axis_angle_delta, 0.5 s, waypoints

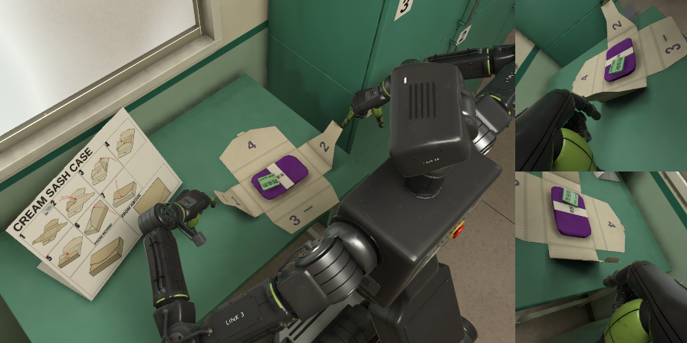R 344 -331 900, -2 -3 -100, 71 70 -4, 70, tips 15 -12 123, 15 102 125, 6 44 75, -10 40 66, -22 39 60. L 435 219 887, 4 -14 -99, -24 96 -14, 51, tips 15 -2 124, 15 -92 125, 6 -44 75, -10 -40 66, -22 -39 59. Base. Camera -113 535 2028, 41 -38 -83, -69 -72 0

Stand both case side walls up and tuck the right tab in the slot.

right position: 1.6 7.8 0.7; rotation: 0.55 -0.46 0.70 14.2; gripper: 7.0; thumb: 0.1 0.1 0.1; index: 0.0 0.3 -0.1; middle: 0.0 0.0 0.0; ring: 0.0 0.0 0.0; little: 0.0 0.0 0.0
left position: -0.7 -7.8 0.2; rotation: -0.81 -0.16 -0.57 8.3; thumb: 0.0 0.0 0.0; index: 0.0 0.0 0.0; middle: 0.0 0.0 0.0; ring: 0.0 0.0 0.0; little: 0.0 0.0 0.0
base: 0.0 0.0 0.0
